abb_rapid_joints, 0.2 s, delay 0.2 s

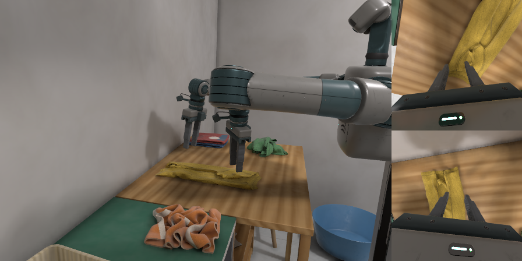R joints 87 19 -87 79 -100 87 -103, 726 -75 872, 14 1 -99, -29 -96 -5, 51. L joints 98 29 -104 121 -91 72 -55, 494 64 851, 2 -10 -99, 54 -83 10, 50. Torso joints 624. Base. Camera 334 1135 1254, 28 -93 -24, -96 -29 1
T_ROB_R: MoveAbsJ [87.4,19.3,-86.7,78.8,-100.0,87.3,-103.5], vmax, fine, tool0;
T_ROB_R: g_MoveTo 50.5;
T_ROB_L: MoveAbsJ [97.8,28.9,-104.4,121.1,-91.3,71.7,-55.2], vmax, fine, tool0;
T_ROB_L: g_MoveTo 50.2;
Set_torso [623.7];
Set_base [0.0,0.0,0.0];

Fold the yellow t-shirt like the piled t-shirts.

T_ROB_R: MoveAbsJ [86.1,28.7,-84.0,96.2,-97.0,89.1,-81.4], vmax, fine, tool0;
T_ROB_L: MoveAbsJ [98.8,27.6,-105.4,127.3,-93.4,73.6,-29.6], vmax, fine, tool0;
Set_torso [622.6];
Set_base [0.0,0.1,0.0];
